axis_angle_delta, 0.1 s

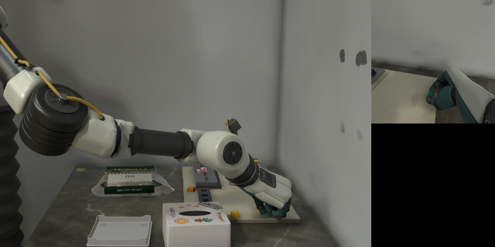R 465 -618 25, 43 31 -85, 59 -81 0, 4, tips 16 32 125, 16 58 126, 6 44 72, -10 41 64, -21 39 58. Camera -384 -1154 411, 72 67 -19, 68 -73 1

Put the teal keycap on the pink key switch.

position: 0.0 0.0 -0.1; rotation: -0.86 0.21 -0.46 0.1; gripper: 0.0; thumb: -0.1 0.5 -0.2; index: 0.1 -0.3 -0.1; middle: 0.0 0.0 -0.1; ring: 0.0 0.1 -0.1; little: 0.0 0.1 -0.1
